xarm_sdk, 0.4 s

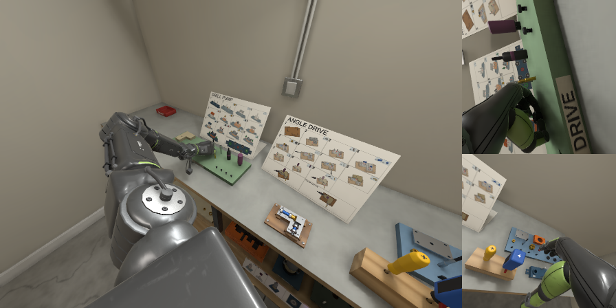R 457 -191 314, 0 0 -100, 100 0 0, 96, tips 15 -12 123, 21 106 124, 4 106 125, -13 107 122, -28 104 102. L 365 734 27, 39 72 -57, -88 48 0, 7, tips 18 -29 106, 19 -57 108, 7 -44 71, -10 -40 63, -21 -39 58. Base. Head 55 40. Camera 70 72 596, 44 63 -64, 82 -57 0
right.set_servo_cartesian([456.6, -191.0, 314.5, -179.9, 0.1, 90.0])
right.set_gripper_position(850)
right.move_thumb(15.0, -12.0, 123.1)
right.move_index(21.1, 105.7, 124.2)
right.move_middle(4.0, 106.3, 125.3)
right.move_ring(-12.5, 106.7, 121.6)
right.move_little(-28.1, 104.4, 102.2)
left.set_servo_cartesian([364.5, 734.2, 26.6, 179.6, 55.4, -118.7])
left.set_gripper_position(59)
left.move_thumb(18.0, -28.8, 106.3)
left.move_index(18.9, -56.9, 108.5)
left.move_middle(6.7, -44.0, 71.3)
left.move_ring(-10.1, -39.8, 63.5)
left.move_little(-21.4, -39.3, 57.6)
base.move(0.0, 0.0, 0.0)
head.move(55.2, 39.9)

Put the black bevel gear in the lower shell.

right.set_servo_cartesian([456.5, -191.1, 314.5, -179.9, 0.0, 90.0])
right.move_thumb(14.9, -12.0, 123.1)
left.set_servo_cartesian([364.3, 733.7, 30.3, 179.6, 55.4, -118.5])
left.set_gripper_position(28)
left.move_thumb(16.9, -29.6, 105.4)
left.move_index(19.7, -51.7, 105.6)
left.move_middle(6.7, -44.0, 68.3)
left.move_ring(-10.1, -40.8, 61.1)
left.move_little(-20.9, -40.3, 54.8)
base.move(0.0, -0.1, 0.0)
head.move(55.1, 39.9)
